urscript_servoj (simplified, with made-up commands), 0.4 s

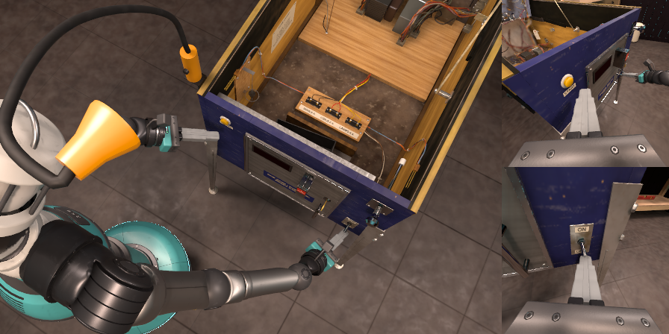R joints 13 16 46 40 85 -27 81, 435 -511 507, 83 -28 -48, -31 -95 0, 0. L joints 12 14 -35 119 -153 57 -6, 418 -86 768, 57 -68 -45, -77 -64 0, 0. Torso joints 93. Camera 116 -370 1695, 29 16 -94, 51 -86 1
right: servoj([0.2301, 0.2831, 0.8110, 0.6968, 1.4907, -0.4723, 1.4091])
right: rq_move(255)
left: servoj([0.2170, 0.2483, -0.6151, 2.0854, -2.6620, 0.9930, -0.0989])
left: rq_move(255)
set_torso([0.093])

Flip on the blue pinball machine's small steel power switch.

right: servoj([0.1615, 0.2658, 0.7409, 0.8667, 1.3585, -0.4513, 1.6576])
right: rq_move(254)
left: servoj([0.2172, 0.2474, -0.6157, 2.0836, -2.6624, 0.9918, -0.0995])
